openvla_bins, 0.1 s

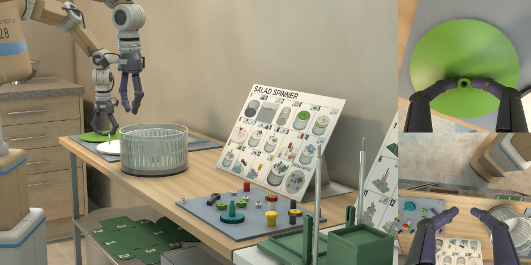R -180 -66 1533, 0 98 21, -54 -18 82, 22, tips 0 -19 146, 0 19 146. L -374 14 2299, 1 98 21, 87 10 -48, 19, tips 0 18 130, 0 -18 130. Base. Camera 500, -1 -98 -21

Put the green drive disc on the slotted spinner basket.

128 128 128 128 128 128 45 128 128 128 128 128 128 128 128 128 128 128 128 6 128 127 127 128 130 127 128 128 128
